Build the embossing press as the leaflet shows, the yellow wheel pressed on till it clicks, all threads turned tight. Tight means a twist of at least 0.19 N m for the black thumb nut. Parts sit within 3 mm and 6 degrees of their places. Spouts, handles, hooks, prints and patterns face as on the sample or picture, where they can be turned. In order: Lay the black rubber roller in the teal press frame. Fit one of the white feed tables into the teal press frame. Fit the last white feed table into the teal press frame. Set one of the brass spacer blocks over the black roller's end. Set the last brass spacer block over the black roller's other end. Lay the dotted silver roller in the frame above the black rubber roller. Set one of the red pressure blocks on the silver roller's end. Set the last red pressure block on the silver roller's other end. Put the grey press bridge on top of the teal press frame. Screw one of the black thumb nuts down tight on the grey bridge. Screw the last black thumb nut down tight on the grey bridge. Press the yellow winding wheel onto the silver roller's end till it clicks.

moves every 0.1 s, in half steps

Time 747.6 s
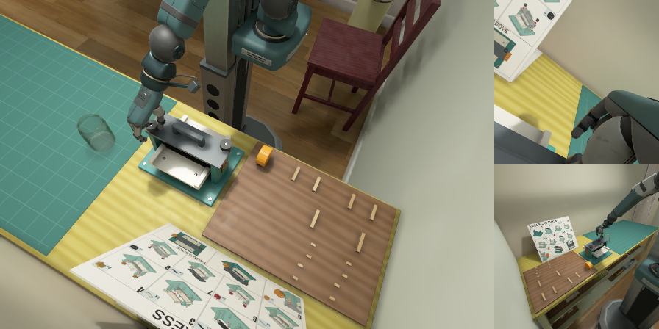C562 R456659355500600500435500424024t516519624i515572625m506544569e516549431

R521498549500504500500t500503500i500501501m500500502
R477500536500510500500t498499500m500500503
R457504535501512498500m500500503
R459504544501512498500
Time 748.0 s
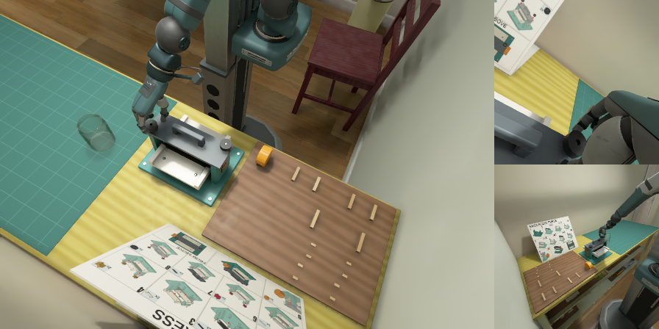C562 R455659362500600500431499427025t516522624i516578626m506544572e518547435

R457502513501508498500i499493499
R451500466i500493499
R479502451500496500500i500498499m500500501
R523502464500490500500i500501500
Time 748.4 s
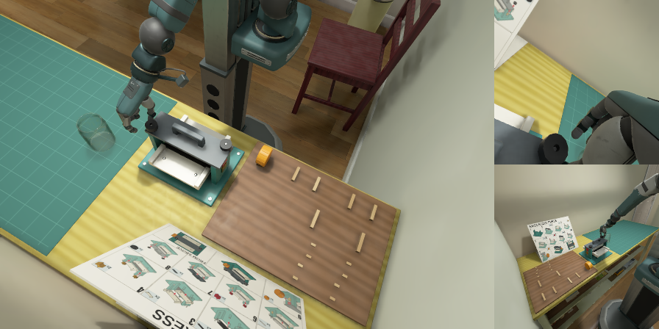C562 R447659360501600500429501429024t512519624i515571625m506544573e513550432

R543498465499488502500
R539500457499488502500t508505500
R540502490t507508500
R547500537t504509499
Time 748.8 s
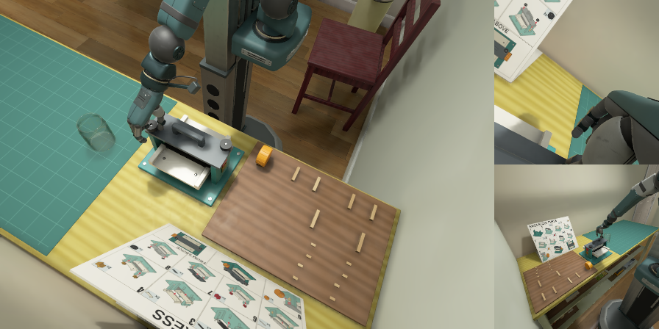C562 R456659354500600500435500424024t516519624i515573625m506544573e516550431

R521496552500504500500t500503500
R479498537500510500500t498499500m500500501
R459504533501512498500
R459504544501512498500i499494499
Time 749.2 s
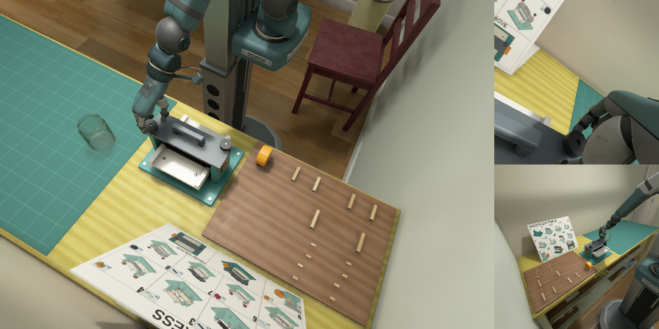C562 R455659362500600500431500427025t516521624i515579626m506544574e518548435

R457500513501508498500i499493499
R449500464i500493499
R478504449500496500500i500499500
R523502464500490500500
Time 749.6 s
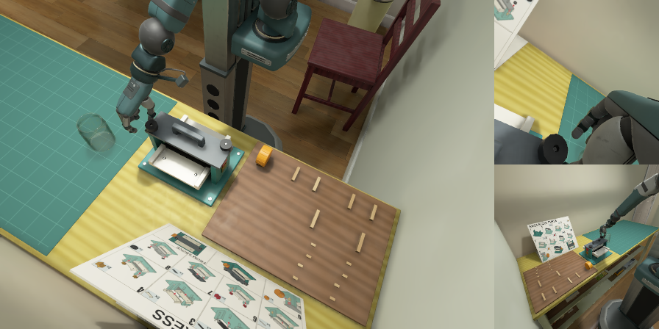C562 R447659360501600500430501429025t512518624i515572625m506544574e513550431

R544498467499488502500
R541500459499488502500t508505500
R542502491t506508500
R547500537t504509499
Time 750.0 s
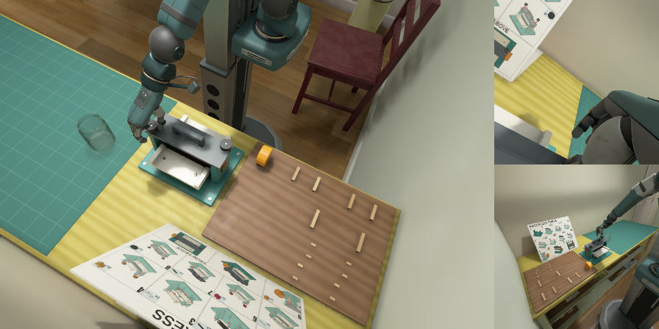C562 R456659354500600500435500424024t516519624i515573625m506544574e516550431

R521498552500504500500t501503500
R479498537500510500500t499500500
R456504533501512498500t498498500
R457504545501514498500
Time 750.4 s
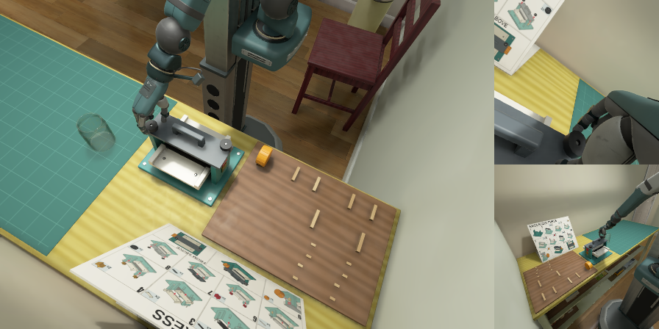C562 R455659362500600500431500427025t516522624i515578626m506544574e518548435

R457500513i500493500
R452500464500502500500i500494500
R479504451500496500500i500499500
R520502464500490500500
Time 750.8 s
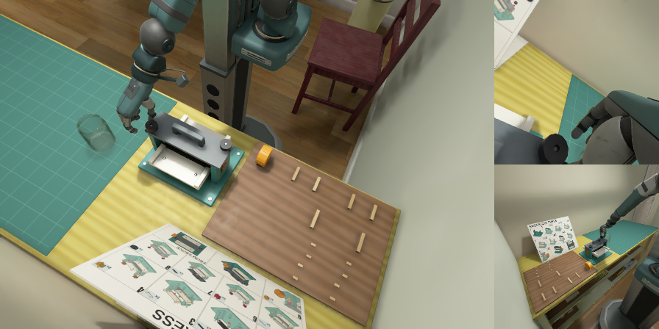C562 R447659360500600500430501429025t512518624i515572625m506544574e513550431

R543498465499488502500
R541500459499488502500t507505501i500501500
R543502490t507509500
R548500536t504509500
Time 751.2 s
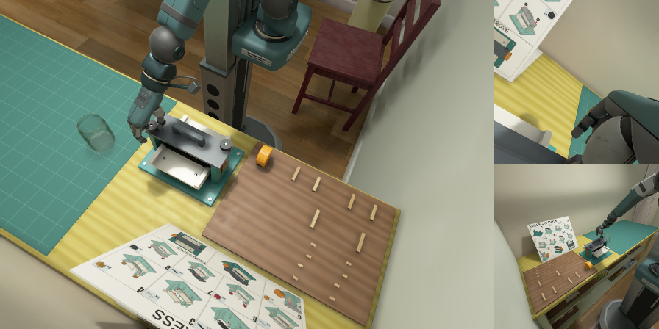C562 R456660354500600500435500424025t516519625i515573625m506544574e516550430

R520496551500504500500t501503500
R479498537500510500500t499499500
R457504535501512498500t498498500
R463504550501514498500i499494500
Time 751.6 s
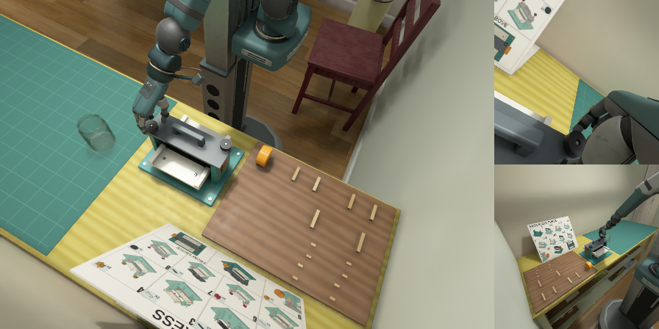C562 R455659362500600500431500427025t516521625i515579626m506544574e518548435

R485500542i499493499
R496500517i500493499
Ri500498500
Ri500501500
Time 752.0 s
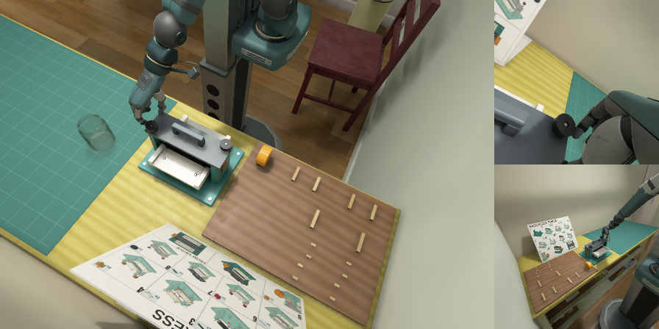C562 R453659367500600500429500430022t516521625i515572625m506544574e517547436

hold
hold
R472498471
R453498447
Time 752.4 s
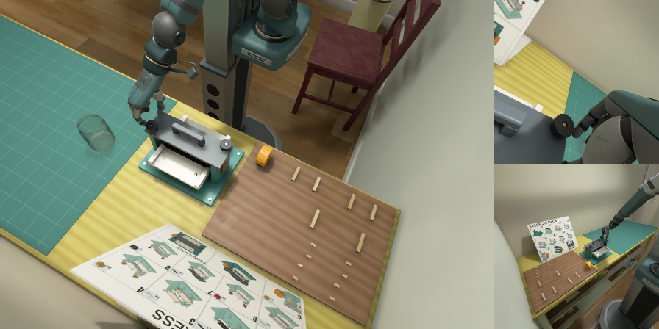C562 R451659366500600500429500430023t515520625i515573625m506544574e516548435

R480500449500494500500
R526500464500490500500
R546498465499488502500
R541498459499490502500t506504500
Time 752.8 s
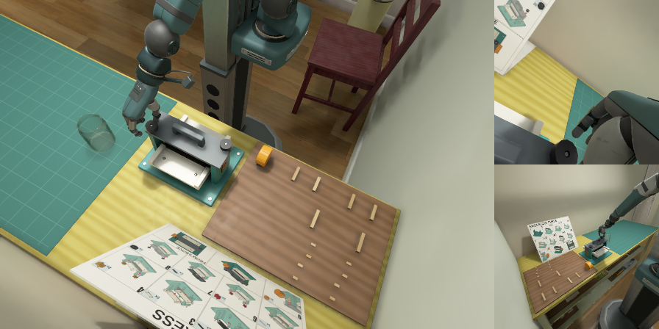C562 R452659358500600500433500426029t511514625i515573625m506544574e515550431

R543500490500492500500t505508499
R548502536500498500500t503508499
R521498552498504499500t501503499
R477498539500510500500t499500500
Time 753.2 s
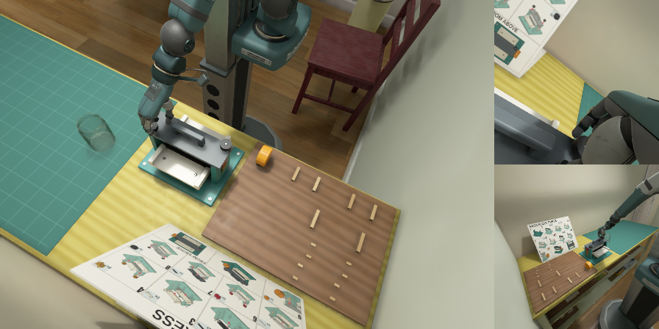C562 R460659361499600500434499425023t516522624i516576626m506544574e519547434

R457502535501512498500
R458502543501514498500t499499501i499492500
R457500513i500491499
R451500466500502500500t500499500i501492499
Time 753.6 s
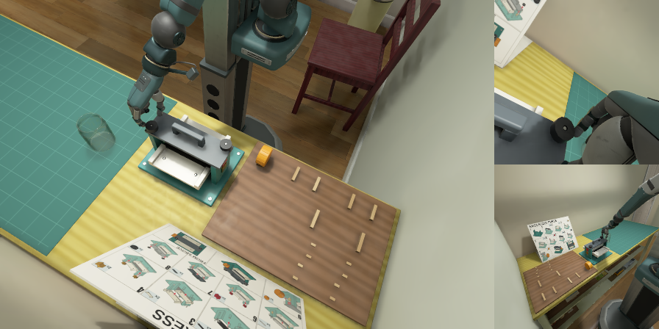C562 R452659366500600500429500430023t515521625i515573626m506544574e516548435

R479504451500496500500i500499500
R523502464500490500500
R543498468499488502500i500502500
R539500460499488502500t506505500i500501500
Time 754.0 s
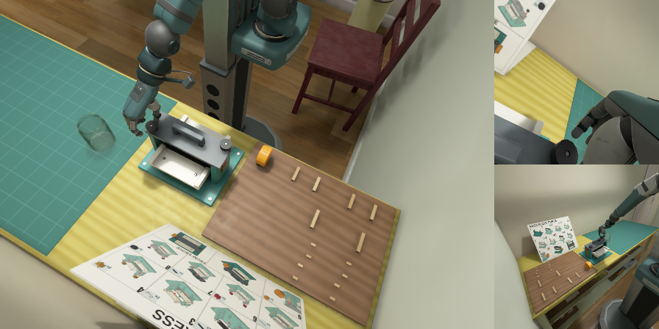C562 R453659358500600500433500426028t512515624i515572625m506544574e514550431

R542502491t505507500
R548500536t503508499
R520496551500504500500t501503500
R479498537500510500500t499500500
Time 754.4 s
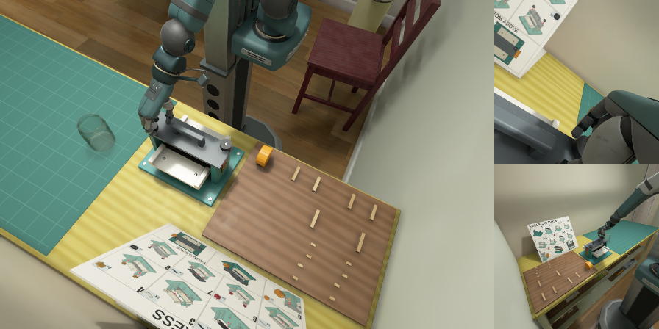C562 R460659361499600500435499424022t517522624i516575626m506544574e519547434

R457504535501512498500
R457502545501514498500t499499500i499493499
R456500515t499499500i499491499
R451500466500502500500i500492499
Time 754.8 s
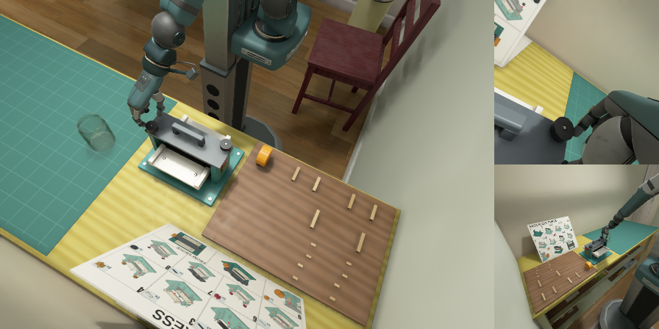C562 R452659366500600500429500430022t516521624i515573625m506544574e516548435

R479504451500496500500i500498500
R521502463500490500500i500501500
R543496465499488502500
R539498460499488502500t508504500
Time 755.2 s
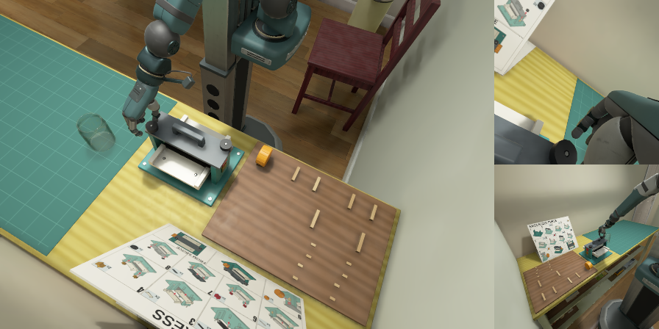C562 R452659358500600500433500426028t508515624i515572625m506544574e514550431

R543502490t509507500i500501500
R549502534t508510500
R521498549500504500500t502504500
R477498539500510500500t499500500
